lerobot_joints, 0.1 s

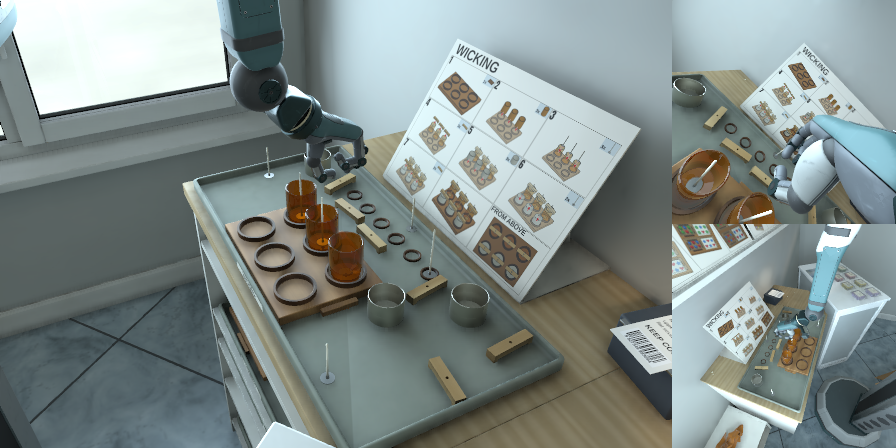R joints -22 70 107 -39 0, 540 211 133, 9 4 -100, 92 37 10, 5, tips 17 32 106, 18 62 108, 7 44 74. Torso joints 936. Camera 426 -598 627, 11 81 -58, 99 -13 0
{"j1.pos": -22.1, "j2.pos": 69.9, "j3.pos": 106.6, "j4.pos": -39.2, "j5.pos": 0.4, "grip.pos": 5, "thumb_x.pos": 17.4, "thumb_y.pos": 32.4, "thumb_z.pos": 106.2, "index_x.pos": 18.2, "index_y.pos": 61.7, "index_z.pos": 108.1, "middle_x.pos": 6.6, "middle_y.pos": 43.7, "middle_z.pos": 73.7, "t1.pos": 935.6}

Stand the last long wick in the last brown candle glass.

{"j1.pos": -17.1, "j2.pos": 70.5, "j3.pos": 102.1, "j4.pos": -35.3, "j5.pos": 0.4, "grip.pos": 6, "thumb_x.pos": 17.4, "thumb_y.pos": 32.7, "thumb_z.pos": 106.5, "index_x.pos": 18.2, "index_y.pos": 61.6, "index_z.pos": 108.2, "middle_x.pos": 6.6, "middle_y.pos": 43.7, "middle_z.pos": 73.8, "t1.pos": 935.7}
